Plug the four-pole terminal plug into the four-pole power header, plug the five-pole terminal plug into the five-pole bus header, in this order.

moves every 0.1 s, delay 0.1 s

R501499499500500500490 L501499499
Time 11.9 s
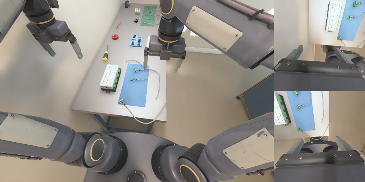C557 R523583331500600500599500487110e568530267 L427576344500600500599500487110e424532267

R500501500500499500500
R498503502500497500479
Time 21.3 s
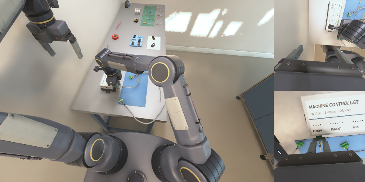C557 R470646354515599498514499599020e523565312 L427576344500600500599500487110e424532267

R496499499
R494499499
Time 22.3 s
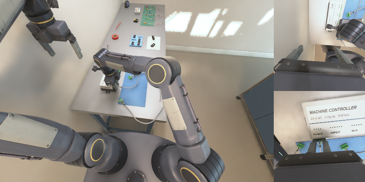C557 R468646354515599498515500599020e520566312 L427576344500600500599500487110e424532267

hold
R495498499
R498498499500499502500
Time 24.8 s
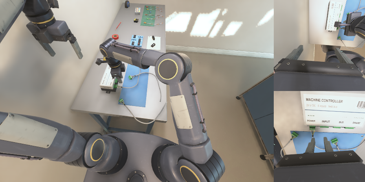C557 R477637363509600499494501600041e532563314 L427576344500600500599500487110e424532267

R525500528500482505500
R524501527499483505500
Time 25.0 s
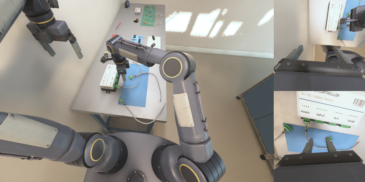C557 R484637371505600500478501597042e536565316 L427576344500600500599500487110e424532267

R521510524499484504500
R517519519500487503500
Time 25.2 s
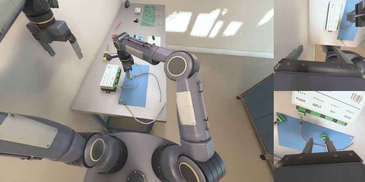C557 R487638375502600500468501595042e539568319 L427576344500600500599500487110e424532267

R511520512501491502500
R506515505
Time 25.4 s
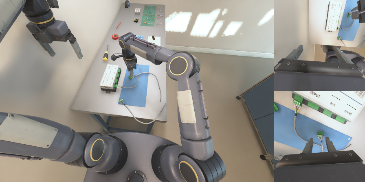C557 R490643379501600500460500592042e541570321 L427576344500600500599500487110e424532267

R503507501
R502502499500499500500
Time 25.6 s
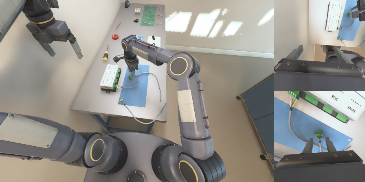C557 R491645380500600500458500591042e542571321 L427576344500600500599500487110e424532267

hold
R501499499500500500500
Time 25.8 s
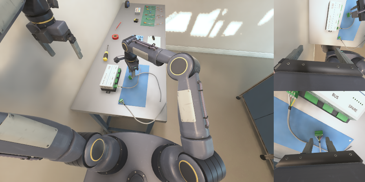C557 R491646380500600500458500591042e542571321 L427576344500600500599500487110e424532267

R500500499
R500502498501501499500
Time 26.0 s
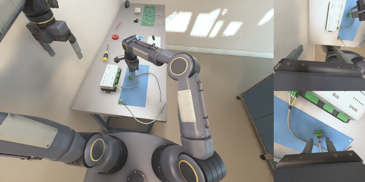C557 R491646380500600500458500591042e541571321 L427576344500600500599500487110e424532267

R499505498501501498500
R499510498501501497500
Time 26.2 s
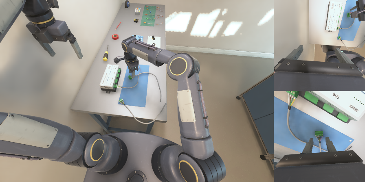C557 R491647380502600501459500591042e541571321 L427576344500600500599500487110e424532267

R499515498501501498500
R501513498
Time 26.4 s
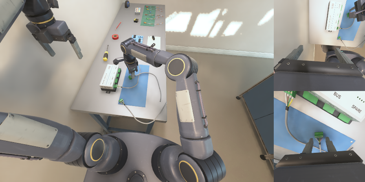C557 R490650379503600501459500591042e540573322 L427576344500600500599500487110e424532267

R502508499
R501504499
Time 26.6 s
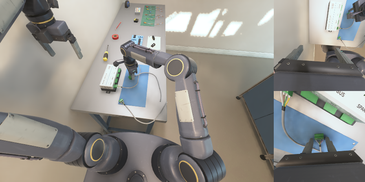C557 R491652379503600502459500591042e540573322 L427576344500600500599500487110e424532267

R500502499
hold
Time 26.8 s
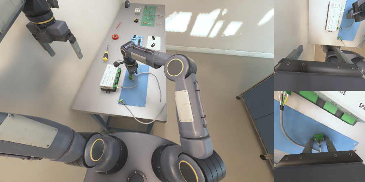C557 R491653379503600502459500591042e540573322 L427576344500600500599500487110e424532267

R501500499500500500460
R501499499500500500460
R501499499500500500460
hold
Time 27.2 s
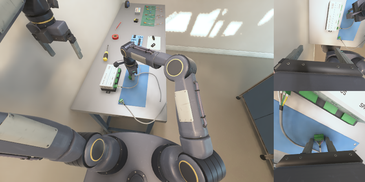C557 R491653379504600501459500591042e539574322 L427576344500600500599500487110e424532267

hold
R501499499500500500470
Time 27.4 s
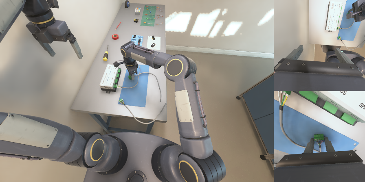C557 R491653379504600501459500591030e539574322 L427576344500600500599500487110e424532267

hold
hold
hold
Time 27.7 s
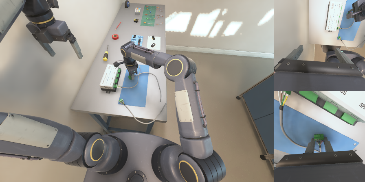C557 R491653379504600501459500591030e539574322 L427576344500600500599500487110e424532267

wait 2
R501496500501501500500
R502493503501502500500
R505490510500506500500
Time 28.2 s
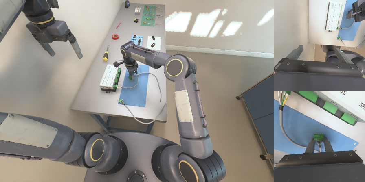C557 R491652380504600502460500592030e539573322 L427576344500600500599500487110e424532267

R508491517500511500500
R510494523500514500500
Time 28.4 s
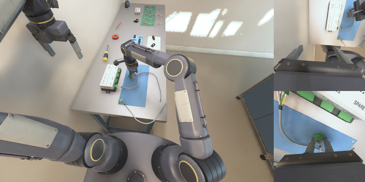C557 R492650383504600501465500594030e538575323 L427576344500600500599500487110e424532267

R511498525500515500500
R509503521500513500500
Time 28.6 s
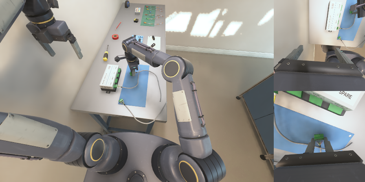C557 R494649388504600501475500597030e536580324 L427576344500600500599500487110e424532267

R507506515500510500500
R505507509501506500500
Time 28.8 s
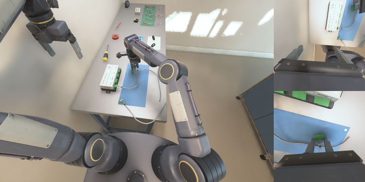C557 R495650392504600500484501599030e534584325 L427576344500600500599500487110e424532267

R503506505501503500500
R502504501
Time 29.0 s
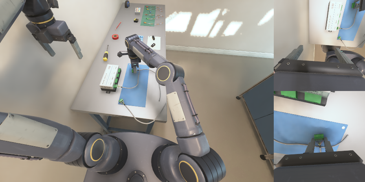C557 R496652394504600500488500599030e533586326 L427576344500600500599500487110e424532267

hold
hold
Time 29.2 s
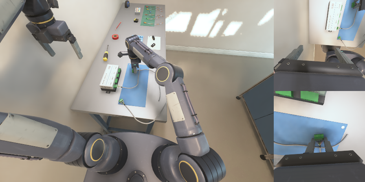C557 R496653394504600500488500599030e533586326 L427576344500600500599500487110e424532267

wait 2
R501499499500500500510
R501499499500500500509
hold
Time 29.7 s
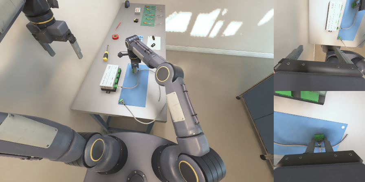C557 R496652394504600500488500599030e533586326 L427576344500600500599500487110e424532267

hold
hold
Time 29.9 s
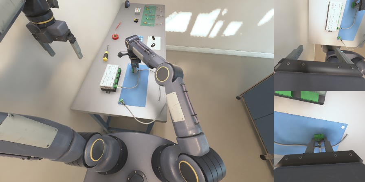C557 R496653394504600500488500599039e533586326 L427576344500600500599500487110e424532267

hold
R501498499
R501492499
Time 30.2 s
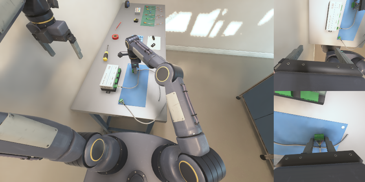C557 R496653394504600500488500599039e533586326 L427576344500600500599500487110e424532267

R502485497500501500500
R500478487500505500500
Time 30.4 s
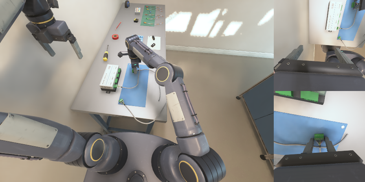C557 R496651394504600500488500599039e533585326 L427576344500600500599500487110e424532267

R498476476500509501497
R493482464501514501500
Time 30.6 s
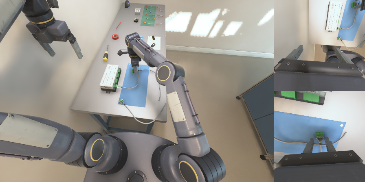C557 R496646391504600500493500600039e536578323 L427576344500600500599500487110e424532266

R490492456500518501500e518464486
R487497452500520501500
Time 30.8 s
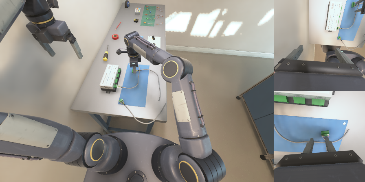C557 R494643383504600501504499600036e540569320 L427576344500600500599500487110e424531267

R487498453500520501500
R487498452500519501500
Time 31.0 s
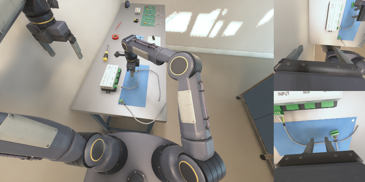C557 R492643374503600501518499598036e542563317 L427576344500600500599500487110e424532267

R487498452499519501500
R487498453499520501500
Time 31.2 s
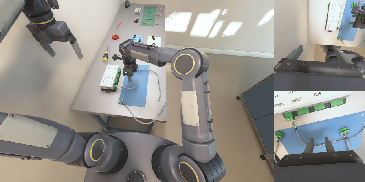C557 R489643364502600501532499595036e542558312 L427577344500600500599500487110e424532267

R487498453500520501500
R487498452500520501500
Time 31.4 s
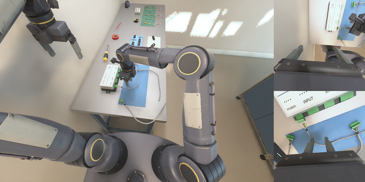C557 R486643354502600500545499589036e541553308 L427576344500600500599500487110e424532267

R487498452500520501500
R488500455500519501500
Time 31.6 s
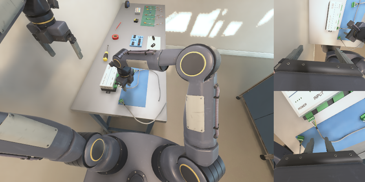C557 R483643345501600500558499582036e540549303 L427576344500600500599500487110e424532267

R489502458500517501500
R492504469500513501500
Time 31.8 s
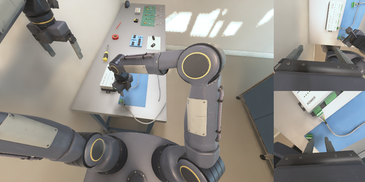C557 R480643335501600500568499573036e538545299 L427576344500600500599500487110e424532267

R495505480500508501500
R498504490
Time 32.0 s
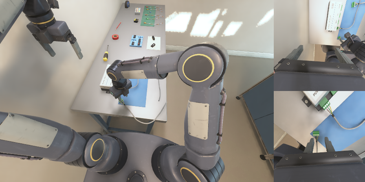C557 R478644330500600501574500567036e537544297 L427576344500600500599500487110e424532267

R500501496499501500500
hold
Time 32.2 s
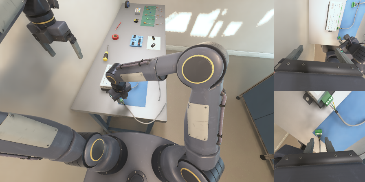C557 R478645328500600500576500565036e537544297 L427576344500600500599500487110e424532267

R501499499500500500500
R501500499
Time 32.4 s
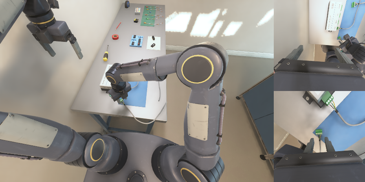C557 R478645328500600500576500565036e537544297 L427576344500600500599500487110e424532267

R501503499
R501507499
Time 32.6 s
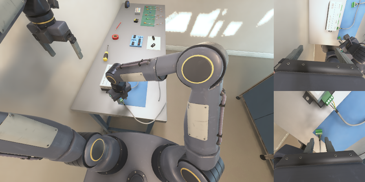C557 R478645328500600500576500565036e537544297 L427576344500600500599500487110e424532267

R501513499501501501500
R501517498
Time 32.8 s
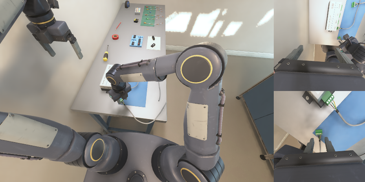C557 R478648328500600500576500565036e536545298 L427576344500600500599500487110e424532267

R501515498
R500510499
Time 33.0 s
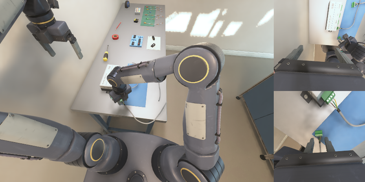C557 R478651328499600501576500565036e535546299 L427576344500600500599500487110e424532267

R500505499
R501503499
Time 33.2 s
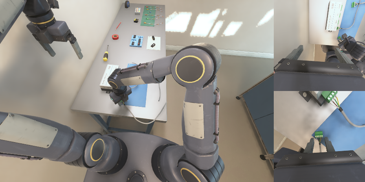C557 R478653328499600501576500565036e534547300 L427576344500600500599500487110e424532267

hold
hold
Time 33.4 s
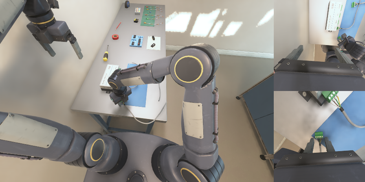C557 R478653328499600501576500565036e534547300 L427576344500600500599500487110e424532267

R501499499500500500464
hold
hold
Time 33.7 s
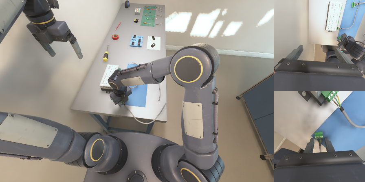C557 R478653328499600501576500565031e534547300 L427576344500600500599500487110e424532267

hold
hold
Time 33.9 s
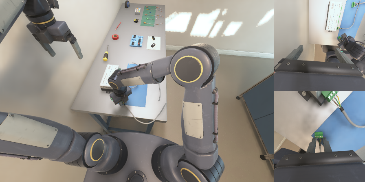C557 R478653328499600501576500565021e534547300 L427576344500600500599500487110e424532267

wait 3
R501494501500498500500
R501488504500496500500
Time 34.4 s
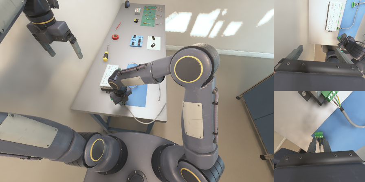C557 R478653328499600501576500565021e535547300 L427576344500600500599500487110e424532267

R502479508500494500500
R502474511500492500500
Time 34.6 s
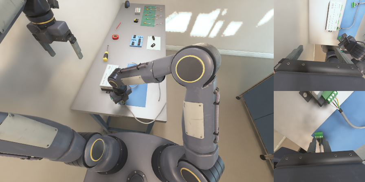C557 R478649330499600501573500569021e536546299 L427576344500600500599500487110e424532267

R503474518500489500500
R504479525500486500500
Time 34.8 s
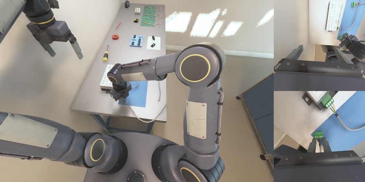C557 R479644332499600500569500572021e539546300 L427576344500600500599500487110e424532267

R505488534500483500500
R505497538500482500500
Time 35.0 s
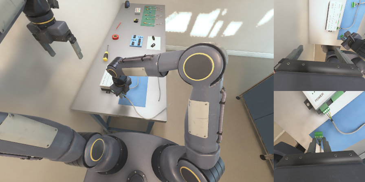C557 R479640338499600500561500579021e540548302 L427576344500600500599500487110e424532267

R505502541500482500500
R505502541501482500500
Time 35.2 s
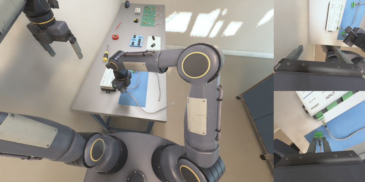C557 R481641349499600499547501588021e540552307 L427576344500600500599500487110e424532267

R505502541501482500500
R505502541501482500500
